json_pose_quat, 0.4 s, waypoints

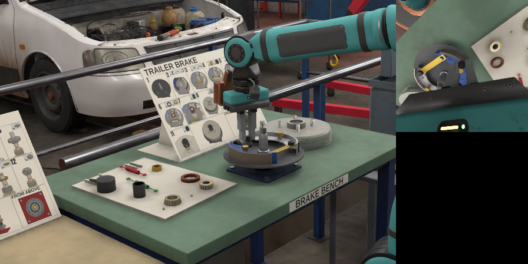R 453 -7 935, 0 1 -100, 57 82 1, 17. Camera -313 1446 1466, 51 -81 -30, -85 -52 -5
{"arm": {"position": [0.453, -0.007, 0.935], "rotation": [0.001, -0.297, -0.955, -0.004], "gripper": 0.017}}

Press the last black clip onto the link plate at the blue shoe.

{"arm": {"position": [0.413, -0.051, 0.918], "rotation": [-0.001, -0.430, -0.903, 0.002], "gripper": 0.000}}
